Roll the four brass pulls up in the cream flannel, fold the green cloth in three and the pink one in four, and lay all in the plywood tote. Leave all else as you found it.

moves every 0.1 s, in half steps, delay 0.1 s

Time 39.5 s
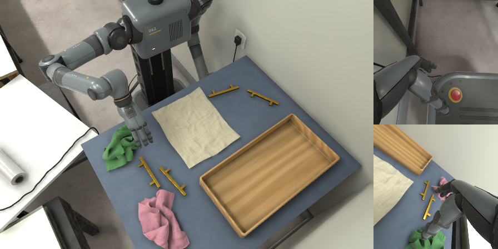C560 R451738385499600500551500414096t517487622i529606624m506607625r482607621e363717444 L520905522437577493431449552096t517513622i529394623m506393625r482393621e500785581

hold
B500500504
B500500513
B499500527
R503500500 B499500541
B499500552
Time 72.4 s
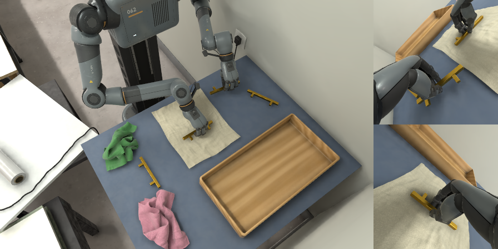C560 R508780408500600500563500422006t517534623i524557625m506556624r487554621e402734424 L542770460500600500465500594006t517468623i524445625m506446624r487447621e512728570

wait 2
R500498500t501516495i499489496m500497499
Rt500506499i500496499m500499500r500499499
R500498500t500499500i500501500m500501500r500501500
Rt500499500i500501500m500501500r500502500
Rt500499500i500502500m500502500r500502500
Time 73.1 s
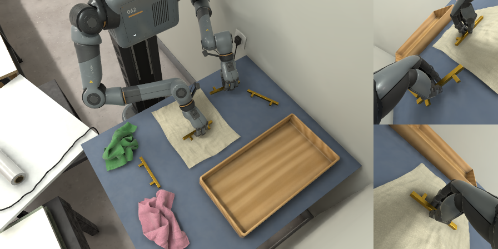C560 R508779408500600500563500422009t517531624i524558625m506557625r487555621e402734424 L542770460500600500465500594006t517468623i524445625m506446624r487447621e512728570

Rt500499500i500502500m500503500r500503500
Rt500495500i501507500m500507500r499507500
Rt500494500i501507500m500508500r499509500
Rt500496500r499508500 Lt503477492r500505498
Rt501500500
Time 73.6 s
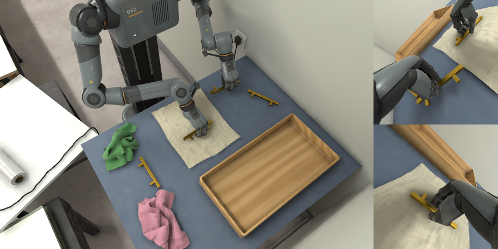C560 R508779408500600500563500422023t516526624i525566625m506565625r486564621e402734424 L542770460500600500465500594006t517468623i524445625m506446624r487447621e512728570

R500496500t500501500i500502500m500502500r500503500
R497480500t501500500r500502500 L500498500
R496462499500502500500t500499500m500502500r500502500 L500496500
R493458496500508500500t500498500i500502500m500502500r500502500 L500494497
R491462492500516500500r500502500e507498495 L500494497
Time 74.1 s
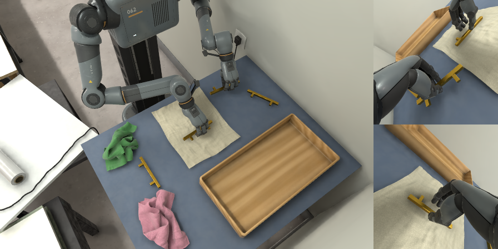C560 R507773407500600500561500421026t517526624i525568625m506568625r486568621e402734423 L542770460500600500465500594006t517468624i524445625m506446624r487448620e512728569

R487472488500522500500t500498500 L500496494500498500500
R479480481500526500500i500501500m500501500r500501500 L498496490
R470484476500528500500r500501500 L496496486500498500500
R466488472501530501500t500499500i500501500m500501500 L496494483
R462488464501530501500t500499500 L495496482500498500500
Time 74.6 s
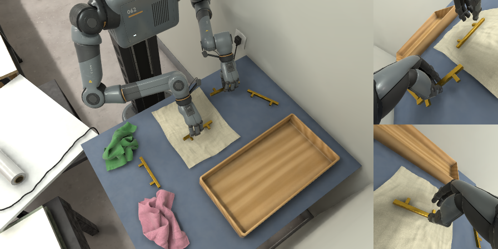C560 R501767402500600500539500408029t517524624i526570625m506570625r485570621e402735425 L541768457500600500463500593006t517468624i524445625m506446624r487448620e513731566

R459490461499528501500i500501500m500501500r500501500 L496496480500498500500
R455492460499528501500t500499500 L496496478500498500500
R453492456500528500500t500499500i500501499e482496500 L493496475
R453494456500528500500e483496498 L491498474500498500500
R452494455500530500500t500499500i500501500m500501500r500501500e486498501 L493498472
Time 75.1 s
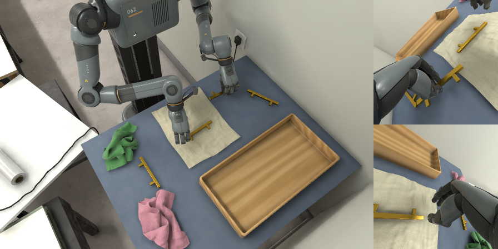C560 R490765391500600500516500401031t517523623i526570625m506571625r485571621e398735426 L540768451500600500462500592006t517468624i524445625m506446624r487448620e514733561

R453496456499528501500t500499500 L493498472500498500500
R456498459499528501500t500499500i500501500m500501500 L493496469
R459498461500530500500t500499500 L491498471500498500500
R462498464500528500500 L490498469t501477492m500505498
R464500465500528500500 L488498465500498500500
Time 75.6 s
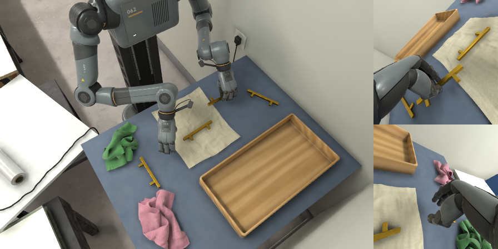C560 R476764379500600500485500401033t517522623i526572624m506572625r485572621e395735427 L537767442500600500460500592006t517468624i524445625m506446624r487448620e515738551

R465502464500530500500 L485500463
R465502461500530503500 L481500459499498501500
R465502461500528503500e505496491 L477500453
R465502461500528500500e502496491 L474500451500496500500
R465504461500528500500e505498494 L473500446
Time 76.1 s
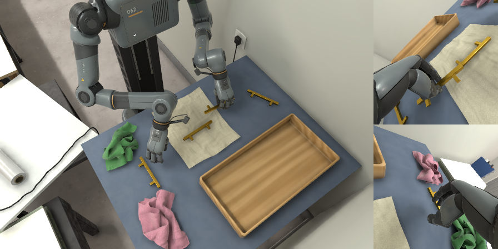C560 R466764368500600500458500409033t517522623i526572624m506572625r485572621e396735426 L532768430499600500458500591006t517468624i524445625m506446624r487448620e515742539

R468504464500528500500 L470500444499498499500
R470504465500528500500 L467500444499498499500
R473506468499528501500 L467500444500498500500
R476508473499528501500 L465500443500498500500
R480508480500528500500 L464502444500498500500e517496445
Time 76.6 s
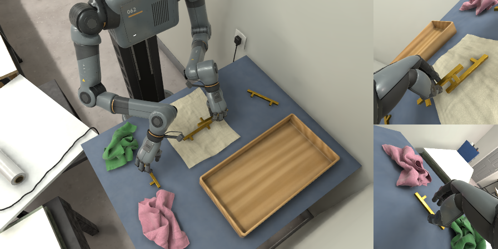C560 R459766360500600500437500422033t517522623i526572624m506572625r485572621e399735425 L524768416500600500456500590006t517468624i524445625m506446624r487448620e513744526

R486510485500528500500 L466504448e527492449
R492518491500522500500 L469512454499498501500e521490455
R497526497500514500500 L471518461499498501500e518490462
R499528499499508501500 L476520470e511492472
R500526500500504500500 L483520480e512494481
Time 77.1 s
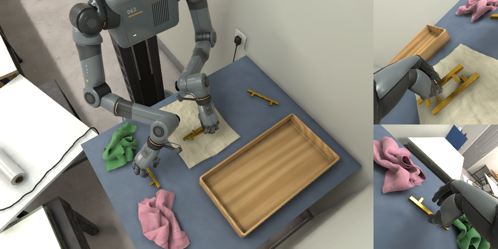C560 R456772356500600500422500437033t517522623i526572624m506572625r485572621e404735426 L515772402500600500454500589006t517468624i524445625m506446624r487448620e518742511

R501516501 L491512489e511496491
R500506503 Le505498497
L499500501500498500500
hold
hold
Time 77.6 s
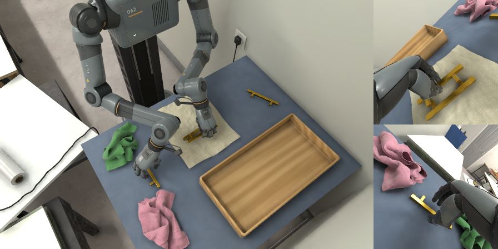C560 R456774357500600501422500437033t517522623i526572624m506572625r485572621e405736426 L514774401500600500453500588006t517468624i524445625m506446624r487448620e519741509

hold
R499500499 L497500497
R496502499 L494500495
R496504499 L491500495
R496504499 L491502495e507498493
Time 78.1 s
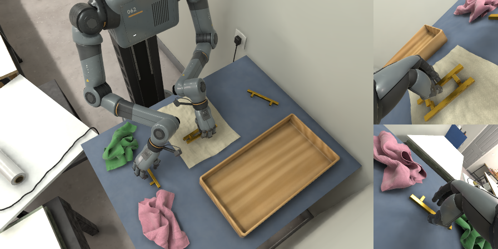C560 R456774356500600501422500437033t517522623i526572624m506572625r485572621e404736426 L513774400500600500453500588006t517468624i524445625m506446624r487448620e519741508

R494504498499498501500 L493504493e512496492
R496506499 L494506495500498500500e511494494
R497508500 L494508498e511494497
R499510501 L499508499e508498499
R500510500 L499510499e504500501
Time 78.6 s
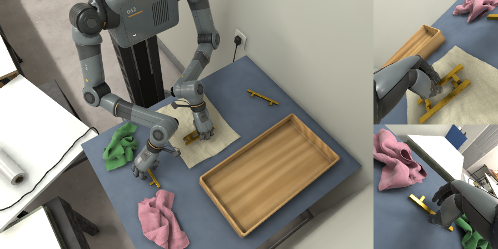C560 R455776356499600500423499437033t517522623i526572624m506572625r485572621e403736427 L511776398500600500453500588006t517468624i524445625m506446624r487448620e522740507

R500510500 L499510501
R500510500499500499500 L500510500
R500510500 L501510501
R500508500 L500508500
R500506500 L500506500
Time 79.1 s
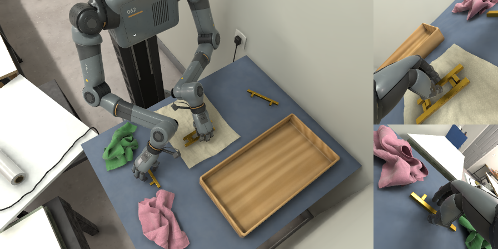C560 R455779356500600499423500437033t517522623i526572624m506572625r485572621e403736427 L511779398500600500453500588006t517468624i524445625m506446624r487448620e522740507

hold
hold
Rt500501500m500498499r500498500 L499500501t501480493i499512495
Rt500505500i500496500m500494499r501494500 Lt500491498i500506498m500502499r500502499
Rm500495500 L500500500t500501500i500499500m500499500r500499500
Rt500504500i500496500m500496500r501494500
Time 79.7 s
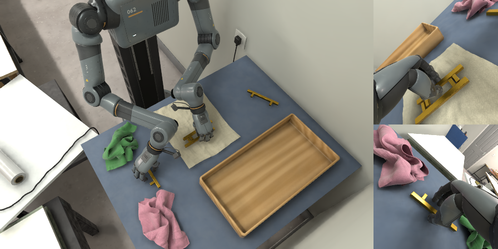C560 R455779356500600499423500437031t517523623i526571624m506570624r485570621e403736427 L511779398500600500453500588007t517469624i524445625m506446624r487448620e522740507

Rt500504500i500496500m500496500r501494500 Lt500501500i500498500m500498500r500498500
Ri500496500m500495500r501494500 Lt500501500i500498500m500497500r500497500
Rt500504500i500496500r501494500 Lt500503500i500496500m500496500r500496500
Rt500504500i500496500m500495500r501494499 Li501494500m500493500r499491500
Rt500504500i500496500m500495500r501494499 Lt500501500r499492501
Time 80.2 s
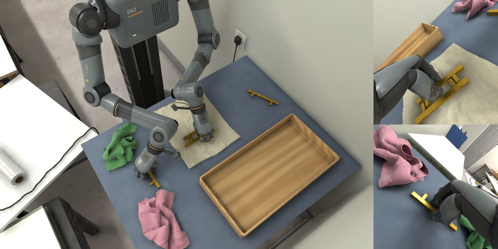C560 R455779356500600499423500437017t517529624i525564625m506562625r486559621e403736427 L511779398500600500453500588015t517472624i525440625m506441624r487444620e522740507

Rt500504500i500495500m500495500r501494500 Lt500498500r499494501
Rt500505500i500495500m500495500 Lt500497500i500499500
Rt500500499i500495500m500495500r500497500
Rt500503499i500499499m500499499r500499499 Lr500499500
Rt501513496i500495498m500498498
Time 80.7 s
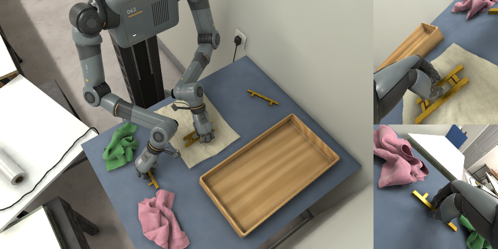C560 R455779356500600499423499437009t517531624i525559625m506556625r487553621e403736427 L511779398500600500453500588018t517471624i525436625m506437624r486437621e522740507

Rt502522492i499492496m500497497r500499499
Rt503524491i499488496m500495497r500497499
Rm500494497
Ri499487495m500493497
Rr500496498
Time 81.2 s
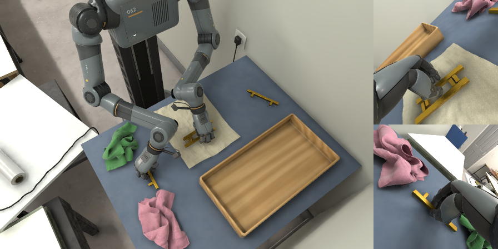C560 R455779356500600499423499437006t517534623i525559624m506556624r487553621e403736427 L511779398500600500453500588018t517471624i525436625m506437624r486436621e522740507

hold
hold
hold
R500480500 L500480500
R500462503500498500500 L501460501499498501500m500499500
R500458503501494499500 L501454501499492501500
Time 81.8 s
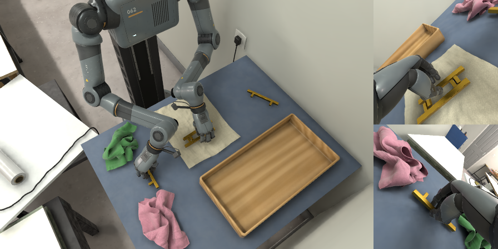C560 R455775356500600499423500436006t517535623i525558624m506557624r487551620e403736427 L511775398500600500452500588017t517470624i525436625m506436624r486436621e522740507

R502462504503492500500r500500501 L502462504500486500500t500501500i500499500m500498500r500498500
R503472505501488501500e487494491 L509472508500480500500
R506482508500484500500 L518482513500474500500t500502500i500498500r500498500e503498497
R509488511500482500500 L528490520500470500500m500499500e507498501
R511488512500484500500 L535490523500470500500t500502500i500498500m500499500r500499500
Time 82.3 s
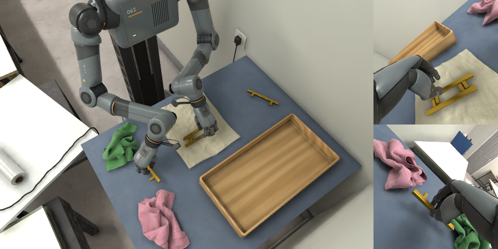C560 R456769358500600500432500427006t516535623i525558624m506557625r487551621e399735426 L515768401499600499435500576021t517472624i525435625m506434624r486434621e521740506

R511488515500484500500 L540492530500472500500i500498500m500498500r500498500
R514490518500482500500 L543492533501472499500t500502500
R517492517500482500500 L550494537501470499500i500498500m500498500r500498500
R517492517500484500500 L553494536500470500500t500502500
R518494519500484500500 L556496539500472500500t500502500i500498500m500498500r500498500
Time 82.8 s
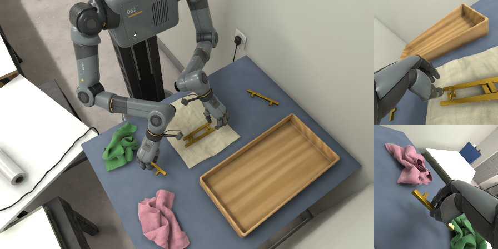C560 R460766362500600500444500417006t516535623i525558624m506557625r487551621e397735426 L528766411500600499416500554026t517474624i525432625m506432624r486432621e520742511

R520494520500482500500 L558496540500472500500e507500522
R521496521500482500500 L558498540500470500500t500502500i500498500m500498500r500498500e508500518
R521496521500482500500 L556498539501470499500
R521498521500484500500 L553498536501472499500t500502500i500498500m500498500r500498500
R521498521500484500500 L549500535500472500500
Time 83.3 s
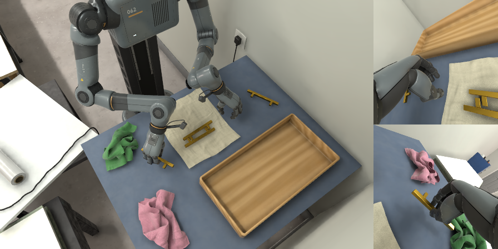C560 R466765368500600500459500409006t516535623i525558624m506557625r487551621e396735427 L543765422500600499404500529031t517477624i526429625m506430624r485429621e520742516

R523498523500480500500 L546500533501470501500t500502500m500498500
R523498523501478499500 L543500530501470501500i500499500m500499500
R524500524501476499500 L539500529501472499500
R526500525499472499500e487494494 L539500529501472499500
R529498528499472499500e488492492 L539500529500470500500
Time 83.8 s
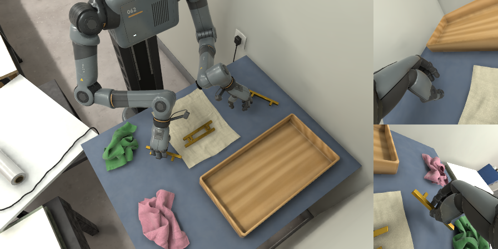C560 R473765375500600500481500402006t516535623i525558624m506557625r487551621e393735427 L555765431500600500400500502034t517478624i526428625m506428624r485428621e519743517

R532498531500472500500 L539502529500470500500r500499500
R534500531500472500500 L540502527500472500500
R534500531500472500500 L538502526500472500500e507498495
R536500532500472500500 L537502528501472499500
R537500533501472499500 L537504528501472499500t500501500m500499500
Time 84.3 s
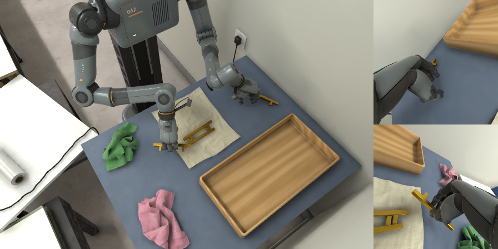C560 R482765383500600500508500400006t516535623i525558624m506557625r487551621e393734426 L566766439500600500404500474034t517478624i526428625m506428624r485427621e519742516

R539500535501472499500 L536504526500472500500
R540500536500472500500 L536504526500470500500
R541500539500472500500 L537504525500470500500
R539500537500472500500e511496488 L537504525500472500500
R542500537499472499500e512494487 L535506523500472500500
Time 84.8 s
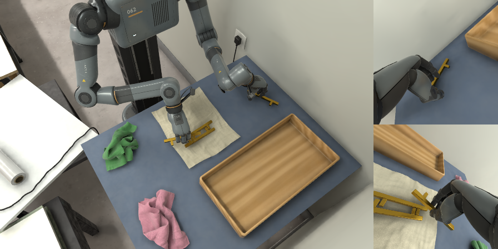C560 R493766393500600500535500406006t516535623i525558624m506557625r487551621e396734424 L576767446499600499415499448035t517479624i526428625m506427625r485427621e520742513

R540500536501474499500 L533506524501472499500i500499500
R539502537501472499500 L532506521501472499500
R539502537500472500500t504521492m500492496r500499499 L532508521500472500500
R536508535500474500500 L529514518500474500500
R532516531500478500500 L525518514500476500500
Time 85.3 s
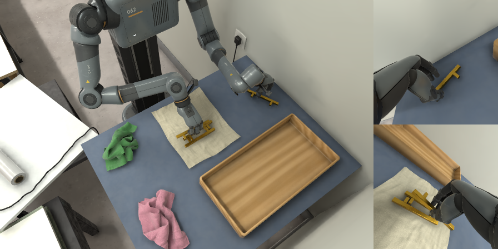C560 R504767403500600500558500418006t517535623i525558624m506557624r487551620e401733422 L585770452500600499432499427036t517479624i526427625m506427625r485427621e521741508

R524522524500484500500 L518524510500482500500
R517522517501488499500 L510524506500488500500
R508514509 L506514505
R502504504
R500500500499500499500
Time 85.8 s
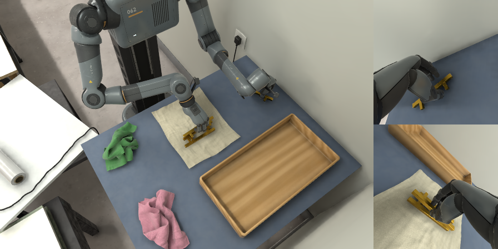C560 R508771408500600501565501424006t517535623i525558624m506557624r487551620e403734423 L588774454500600499440499420036t517479624i526427625m506427625r485427621e522740507

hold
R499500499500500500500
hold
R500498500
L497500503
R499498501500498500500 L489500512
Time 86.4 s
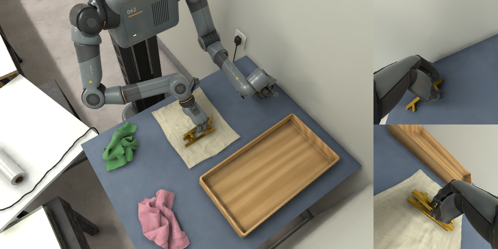C560 R508771407500600500565500424006t517535623i525558624m506557624r487551620e402734423 L588774454500600499439499421036t517479624i526427625m506427625r485427621e522740507

R496500502500496500500 L479500521
R496502502500494500500 L471498530501500499500
R496502502500492500500 L469498534e465514525
R496504502499492501500 L472500531e461512519
R496506502499492501500 L475502526e468508517
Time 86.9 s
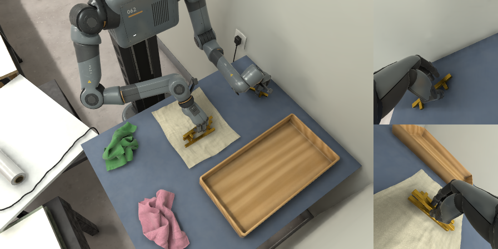C560 R508772408500600500569500428006t517535623i525558624m506557624r487551620e401733422 L581774461500600500439500421036t517479624i526427625m506427625r485427621e514743513

R499508501500494500500 L480504520
R501510501500496500500 L484508515
R500510500500498500500 L489514509
R500506500 L495514506
L497508503
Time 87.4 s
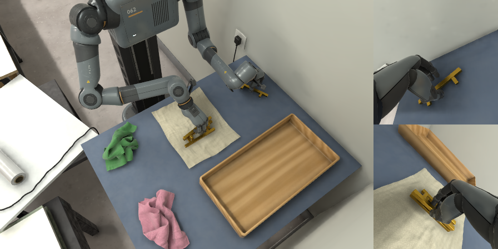C560 R507774408500600500572500431006t517535623i525558624m506557624r487551620e400733422 L577776465500600500439500421036t517479624i526427625m506427625r485427621e510744516

hold
hold
hold
R500502500 L500502500
R500504500 L501504499
R499504501 L500504500
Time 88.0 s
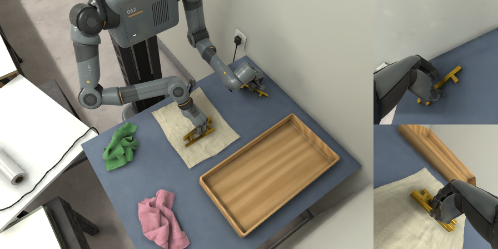C560 R507775408500600500572500431006t517535623i525558624m506557624r487551620e400733422 L577778465500600500439500421036t517479624i526427625m506427625r485427621e509744517

R499504501 L500504500
R500506500 L500504500
R501506501 L500504500
R501506501501500499500 L500504500
R500506500 L501504501
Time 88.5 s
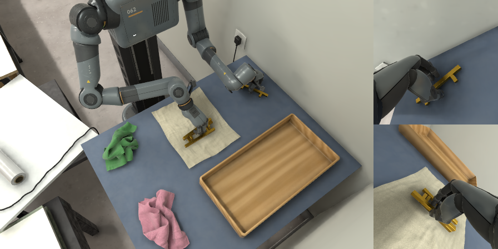C560 R507776408500600500572500431006t517534623i525558624m506556624r487550619e400733422 L577779465500600500439500421036t517479624i526427625m506427625r485427621e509745517

R500500500500500500500t502521492r500502501 L500500500
L500498500
hold
hold
hold
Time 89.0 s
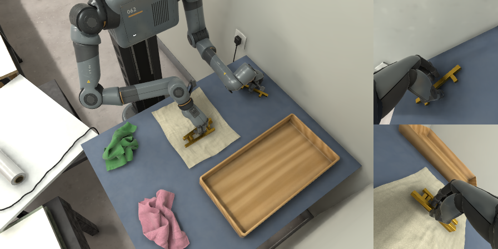C560 R507776408500600499572500431006t517534623i524558624m506556624r487551619e400733422 L577779465500600500439500421036t517479624i526427625m506427625r485427621e509745517

hold
R499500499503500500500t502517494i499491496m500494497 L500502500
Rt501507498i500497499m500498499r500501500 L500506500
R500502500t500499500i500501500m500501500
Rt500499500i500502500m500501500r500501500
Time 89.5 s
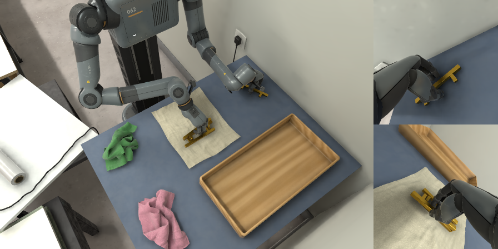C560 R507776408500600500572500431008t517533623i525558624m506556624r487551619e400733422 L577779465500600500439500421036t517479624i526427625m506427625r485427621e509745517

Rt500499500i500502500m500502500r500502500
Rt500499500i500503500m500503500r500503500 Lt500496500i500504500m500503500r500504500
R500500500t500496499i500504500m500504500r500505500 Lt500494500i499506500m500505500r501506500
Lm500505500
Rt500498500i500501500 Lt500495500i499506500m500505500r501506500
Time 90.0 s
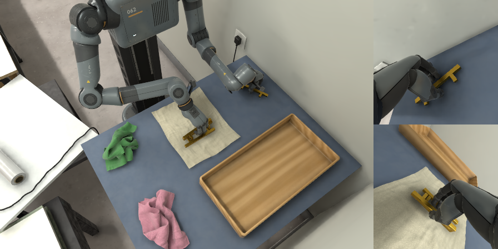C560 R507776408500600501572501431016t517529623i525563624m506561624r487556619e400733422 L577779465500600500439500421026t517474624i525432625m506431625r486432621e509745517

Rm500503500r499507501 Lt500495500i499506500m500505500r501506500
Ri500501501r499507501 Lt500495500i499506500m500505500r501506500
Rr499506501 Lt500495500i499507500m500505500r501506500
Rm500501500r500503501 Lt500495500i499507500m500505500r501506499
Lt500494500i499507500m500505500r501506499
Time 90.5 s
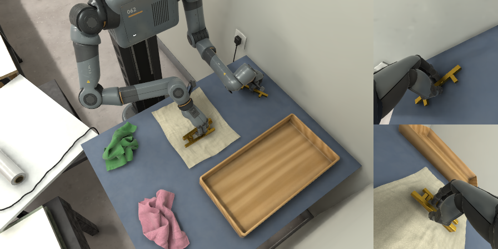C560 R507776408500600500572501431019t517529623i525564625m506564624r486564620e400733422 L577779465500600500439500421012t517468624i525441625m506439625r486441621e509745517

Lt500499499i500502499m500505500r501506500
Rr500501500 Lt500499499m500505500
Lm500505500r500499500
Lm500505500
Lt501490498i500506499m500501499r500502499
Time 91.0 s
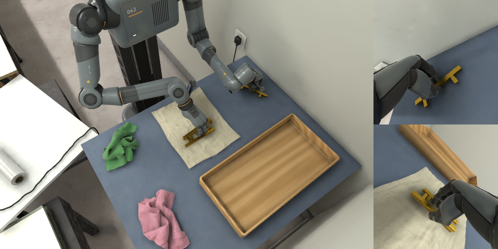C560 R507776408500600500572500431019t517529623i525564625m506564624r486565621e400733422 L577779465500600500439500421009t516469624i524442625m506445625r487445621e509745517

Rm500501501 Lt502481494i499510496m500503497r500502499
Lt503474490i499514494m500505496r500503499
Lm500507496r500503499
Lt503476491i499514495r500503499
hold
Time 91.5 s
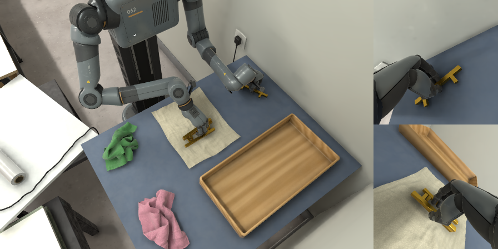C560 R507776408500600500572501431019t517529623i525564625m506565625r486565621e400733422 L577779465500600500439500421006t516466623i524443625m506444624r487446621e509745517

hold
hold
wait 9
R500480500 L500486500
R499460499499500499500 L500472500500504500500
R496456499 L499466499500510500500
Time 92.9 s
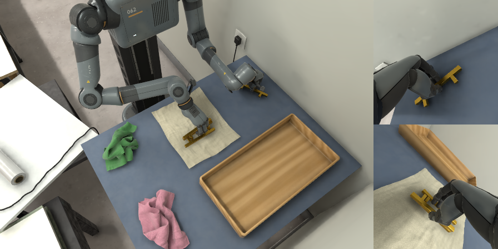C560 R507772408500600500572500431019t517529623i525564625m506565625r486565621e400733422 L577777465500600500438500421006t516466623i524443625m506444624r487446621e509745517

R493460496t500499501i500501500m500501500r500501500 L497466497501516501500
R489470488 L494472495501522501500
R483482480t500499500i500502500r500501500 L490480491500528500500
R474488472r500501500 L486486485500530500500
R468490466500502500500t500499500i500502500m500501500r500501500 L483486480500528500500
